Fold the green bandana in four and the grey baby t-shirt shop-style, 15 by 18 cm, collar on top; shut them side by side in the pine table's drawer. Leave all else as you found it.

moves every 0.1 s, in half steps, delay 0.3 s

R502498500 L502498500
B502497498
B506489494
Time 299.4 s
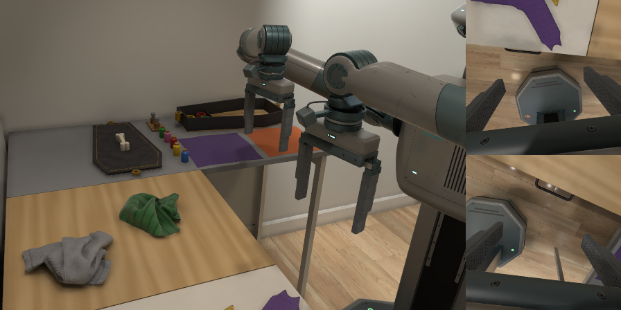C525 R529611520500600500438500579128e524565601 L551606424500600500438500579128e613549367

B511478488
B517467482
B522458476
B526450472
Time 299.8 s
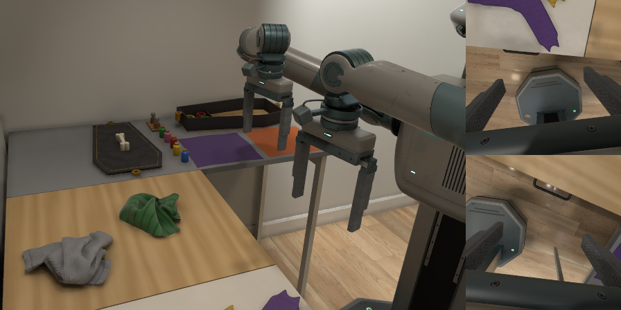C525 R524611525500600500440500580128e521565606 L544606429500600500440500580128e606549370

B529444469
B530440467
B531439466
B530439466
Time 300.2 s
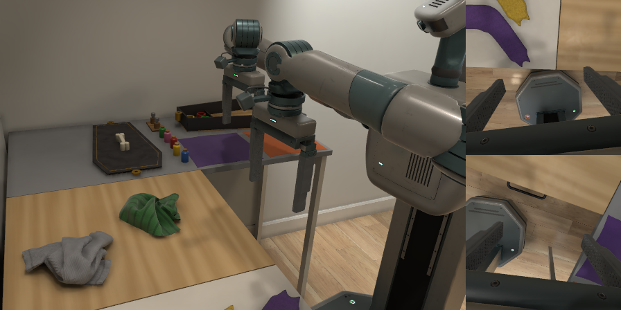C525 R504611546500600500447500585128e510565625 L517606449500600500447500585128e577549383

B529442467
R506496497 L506498497 B527447470
B524455474
B519463479
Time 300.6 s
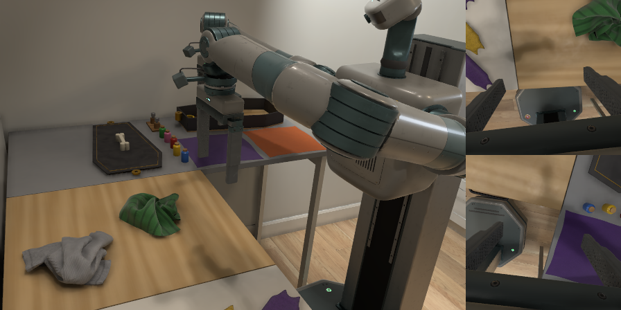C525 R486611570500600500454500589128e498565651 L491606472501600500454500589128e541549404

B514474485
B508485491
hold
hold
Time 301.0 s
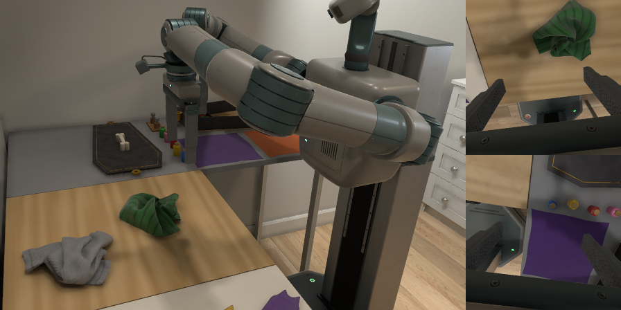C525 R474611589500600500460500592128e491565668 L472606492501600500460501592128e519549419

hold
hold
hold
hold
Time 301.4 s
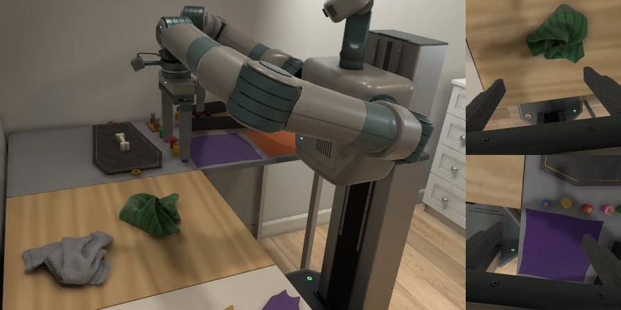C525 R475611589500600500460500592128e490565670 L473606491500600500460500592128e517549420

hold
hold
hold
hold
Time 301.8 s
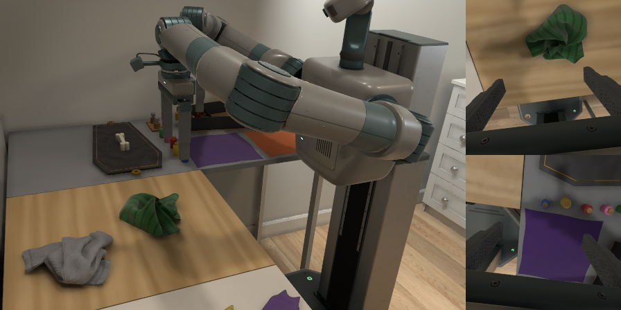C525 R474611590500600500460500592128e491565670 L472606492500600500460500592128e517549421

hold
E506501
E527506
E558514
E589521
E606525
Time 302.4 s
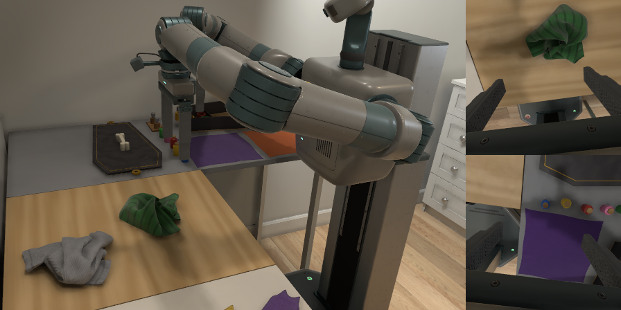C525 R474611590500600500460500592128e491565670 L472606492500600500460500592128e517549420

E601523
E574517
hold
hold
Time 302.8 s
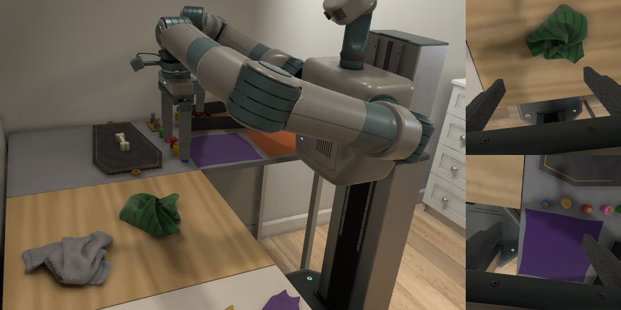C525 R474611590500600500460500592128e491565670 L472606492500600500460500592128e517549420

hold
hold
hold
hold
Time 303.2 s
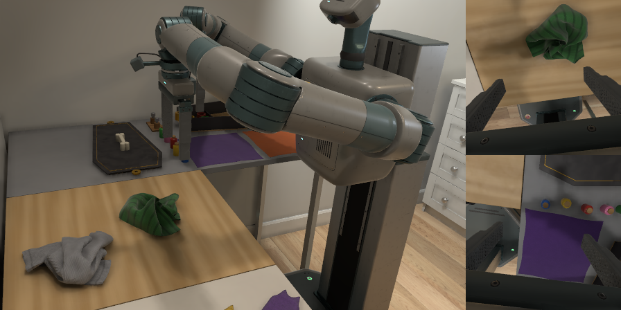C525 R474611590500600500460500592128e491565670 L472606492500600500460500592128e517549420

L503502499500500500460
L501516496500498500460
L500538494500494500460
L499568489500488500460
L497594484500484500460
L498610482500482500470
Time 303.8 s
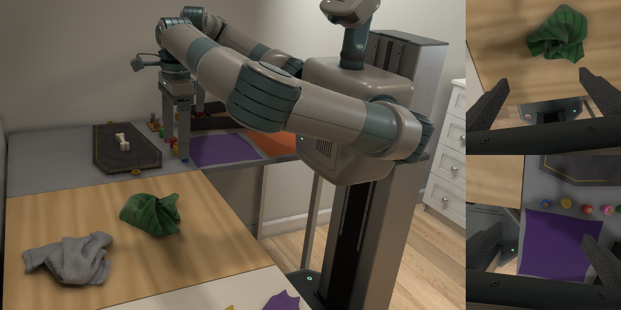C525 R474611590500600500460500592128e491565670 L472607492500600500460500592088e516550420

L496616482499480502500
L498618482499480502500e492566485
L497618484501480503500e494566485
L496620482502482501500e497568484
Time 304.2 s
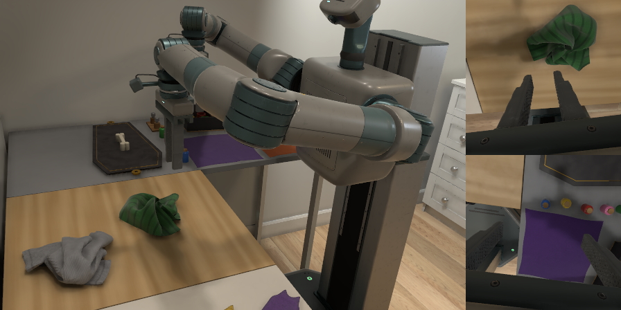C525 R474611590500600500460500592128e491565670 L471622490501600500452501588030e515560417

L496616482502482501500
L497600484500484500500
L498578489499486502500
L500548494
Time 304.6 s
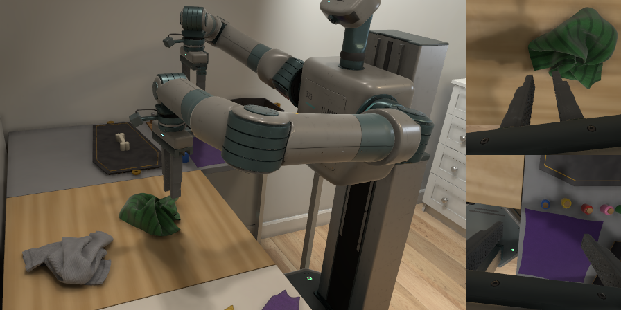C525 R474611590500600500460500592128e491565670 L470641487500600500443500582030e515570415

L501524496
hold
hold
hold
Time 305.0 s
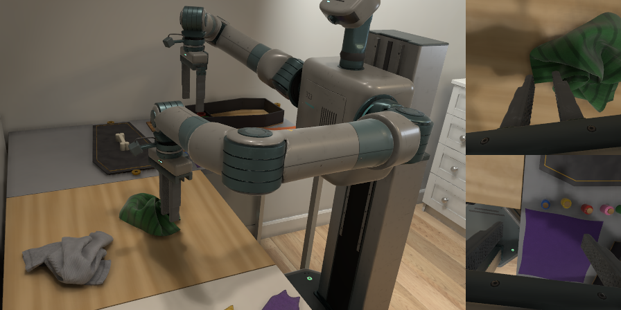C525 R474611590500600500460500592128e491565670 L469654485500600500437500578030e514576414

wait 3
L503496499
hold
hold
L503530499500500500495
L503560499
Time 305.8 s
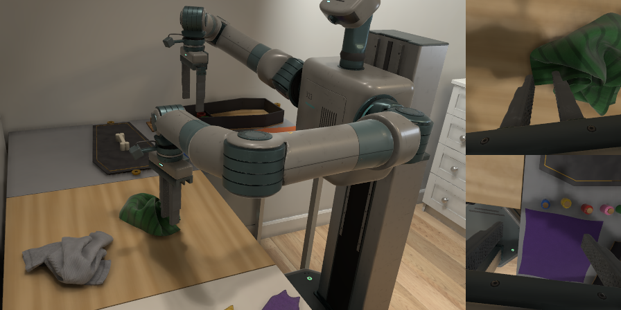C525 R474611590500600500460500592128e491565670 L469654485500600500437500578030e515576414

L503564499501500498500
hold
hold
hold
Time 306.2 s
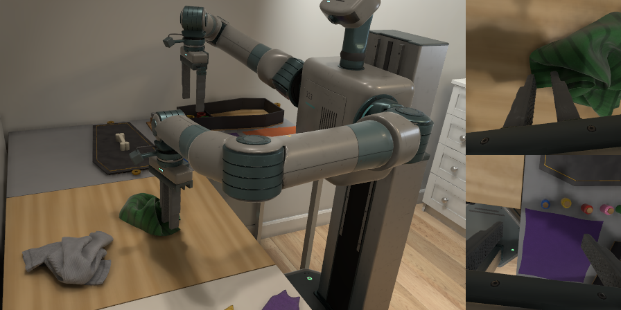C525 R474611590500600500460500592128e491565670 L469661485500600500437500578025e514581414

hold
hold
hold
hold
L504506501
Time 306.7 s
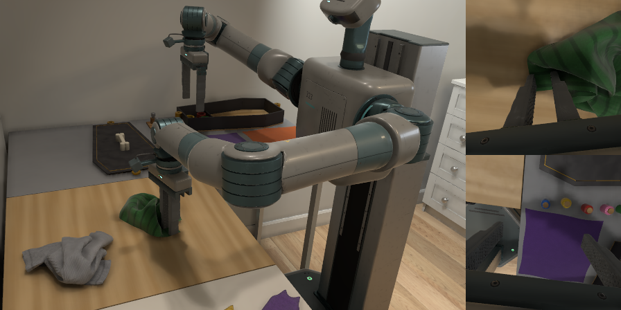C525 R474611590500600500460500592128e491565670 L469662485500600500437500578024e514581414

L504510501
L504516501
L504520501
L503498499
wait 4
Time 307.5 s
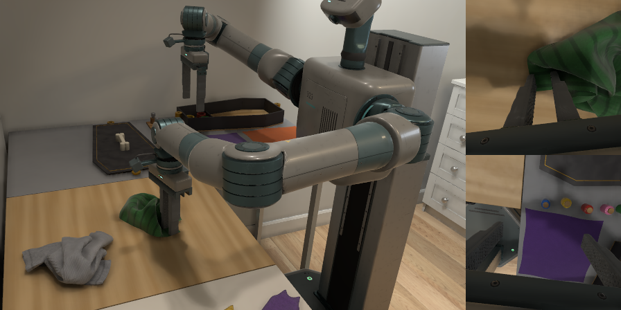C525 R474611590500600500460500592128e491565670 L469662485500600500437500578024e514582414

hold
L504500501500500500492
L504502501
L504502501500500500492
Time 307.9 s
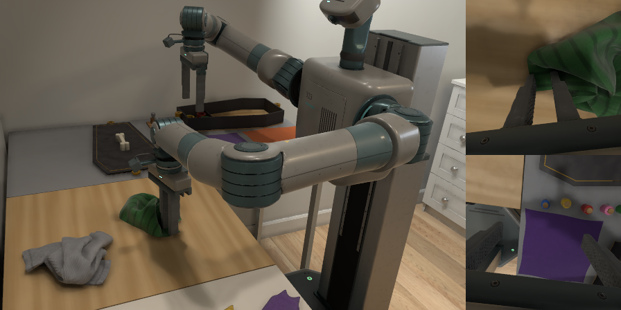C525 R474611590500600500460500592128e491565670 L469662485500600500437500578025e514582414

L502504501
L503504499500500500496
hold
L503504499500500500497
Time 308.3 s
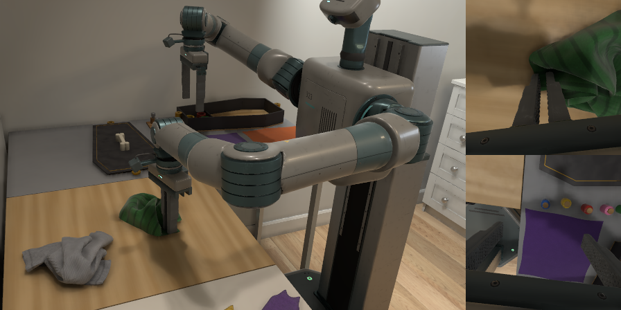C525 R474611590500600500460500592128e491565670 L469662485500600500437500578011e514582414

hold
hold
L503506499
hold
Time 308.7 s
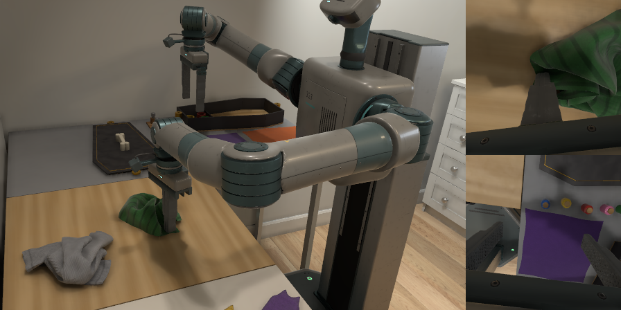C525 R474611590500600500460500592128e491565670 L469662485500600500437500578000e514582414

L503504499
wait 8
L503496497
L506492496
L509484492
L509476492501500503500
L509472492
L506476494
L504484495
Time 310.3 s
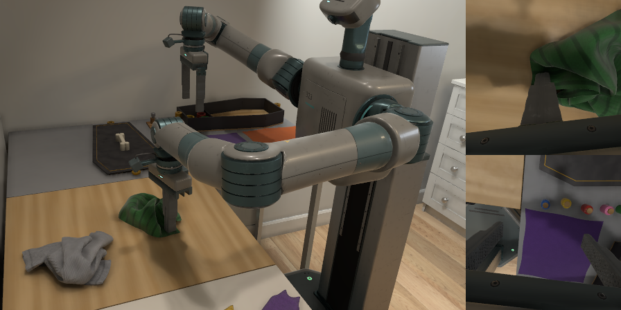C525 R474611590500600500460500592128e491565670 L470660484500600500437500578000e515581413

hold
L503496497
hold
hold
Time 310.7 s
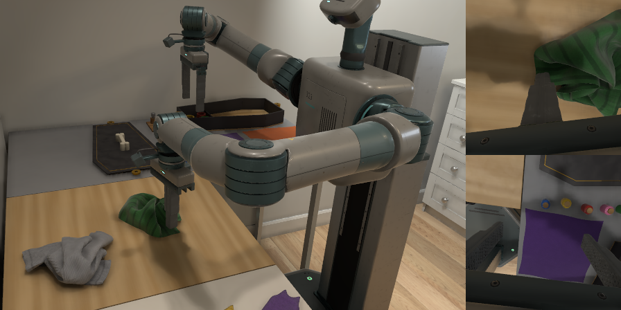C525 R474611590500600500460500592128e491565670 L470658484500600500437499578000e516579412

hold
L501494498500492500540
L501490498500484500540
L501486496500472500532
L501482496500464500500
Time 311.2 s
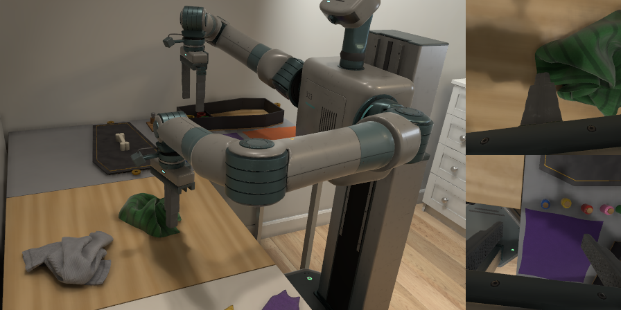C525 R474611590500600500460500592128e491565670 L471657484500600500437499578000e516579412

L502482494500458500500
L501480496500454500500
L501482496500454500500
L499484496500454500500
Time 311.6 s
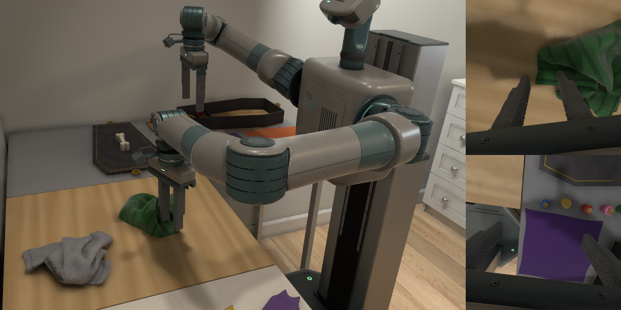C525 R474611590500600500460500592128e491565670 L470655483500600500427500568044e516578411

L499486496500454500500
L497488495500454500500
L499490497500454500500
L497494497500454500500
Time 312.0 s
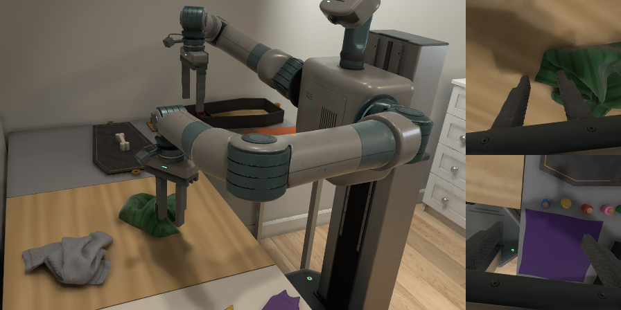C525 R474611590500600500460500592128e491565670 L470653482500600500412500547044e516576411

L499496497500454500500e499492502
L497498497500454500500
L496498499500454500500
L494500498500454500500
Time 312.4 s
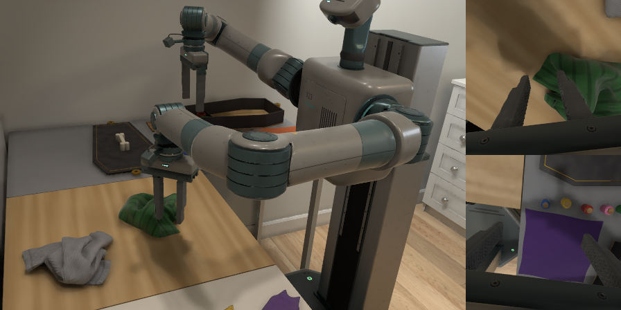C525 R474611590500600500460500592128e491565670 L469652482500600500403500523044e516575411

L494502498500454500500
L494504498500454500500
L494504498500454500500
L496506499500454500500
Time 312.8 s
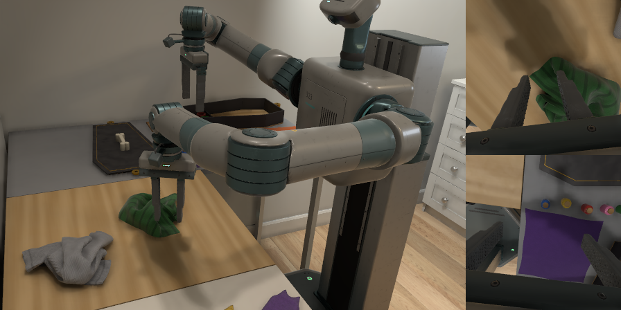C525 R474611590500600500460500592128e491565670 L468652482500600500400500495044e516574412

L498514499500454500500
L500524500499456502500
L501538498499462502500
L501544498499470502500
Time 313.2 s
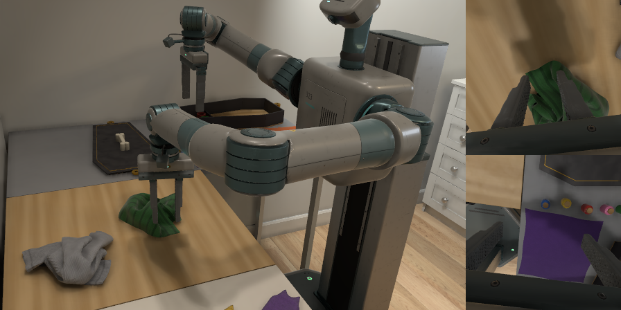C525 R474611590500600500460500592128e491565670 L467653482501600500404501473044e515575413

L503534499502480501500
L502520501
hold
hold
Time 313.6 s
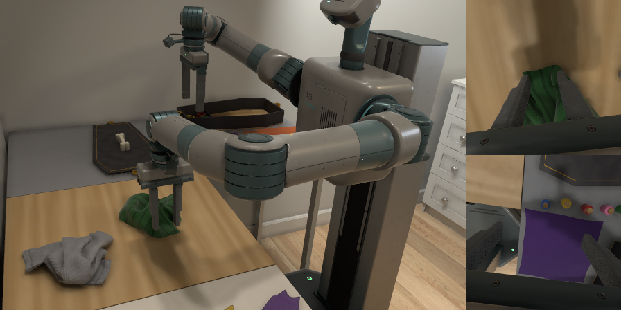C525 R474611590500600500460500592128e491565670 L467658482500600499411500454044e515579413

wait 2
L503500499
L503502499
L503506499
L503506499
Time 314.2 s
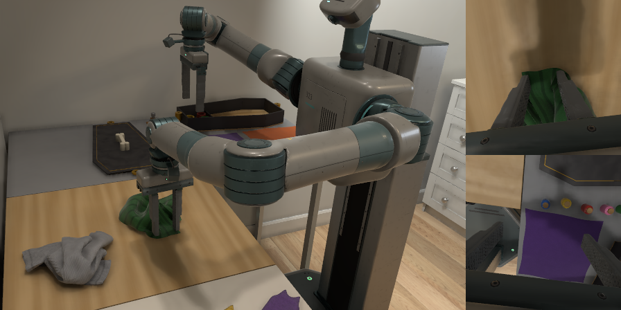C525 R474611590500600500460500592128e491565670 L467660482500600500413500451044e515580413

L503506499
L503506499
hold
hold
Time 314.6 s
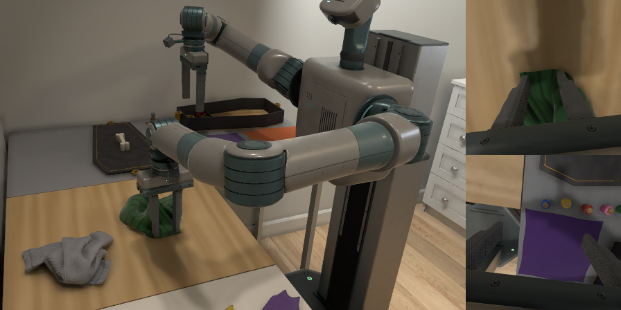C525 R474611590500600500460500592128e491565670 L467662482500600500413500451044e515580412

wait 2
L503502499500500500497
hold
L503504499500500500497
hold
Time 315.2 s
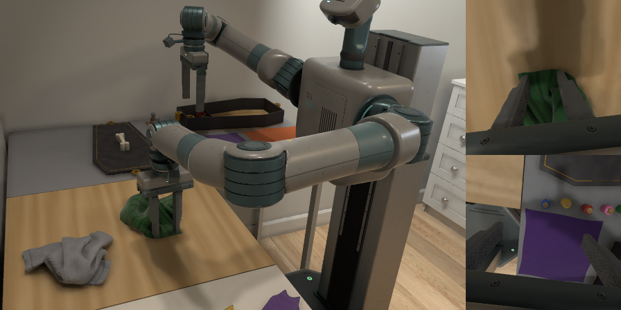C525 R474611590500600500460500592128e491565670 L467662482500600500413500451041e515580412

L503504499500500500497
hold
L503504499500500500497
hold
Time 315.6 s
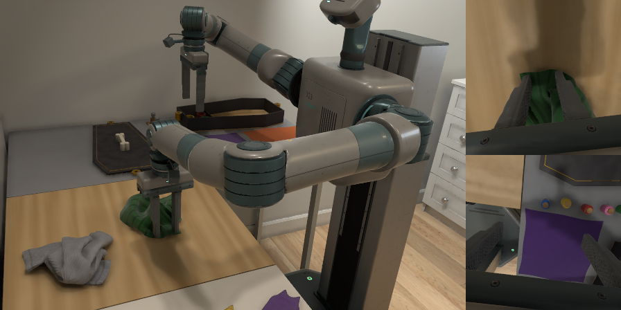C525 R474611590500600500460500592128e491565670 L467662482500600500413500451036e515580412

L503502499500500500497
hold
L503504499500500500497
hold
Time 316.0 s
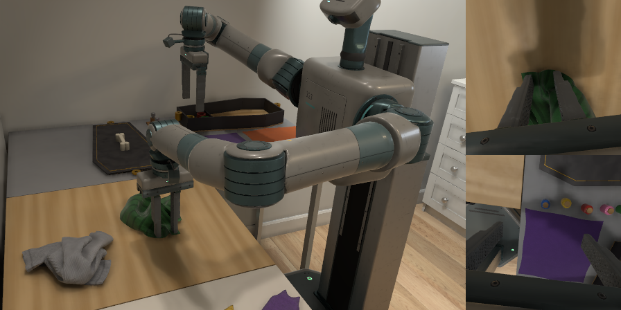C525 R474611590500600500460500592128e491565670 L467662482500600500413500451031e515580412

L503504499500500500497
hold
L502504501500500500497
hold
